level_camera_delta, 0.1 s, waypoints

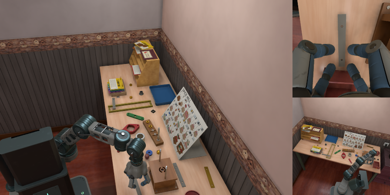R -34 1107 719, 0 100 0, 89 -1 -45, 43, tips 0 -31 158, 31 0 158, 0 31 157, -31 0 157. Base. Camera 1184, 1 61 79, 100 -1 0

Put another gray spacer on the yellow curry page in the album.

R501507500499501498499t500501500i500500500m500500500r500500500 B499500500
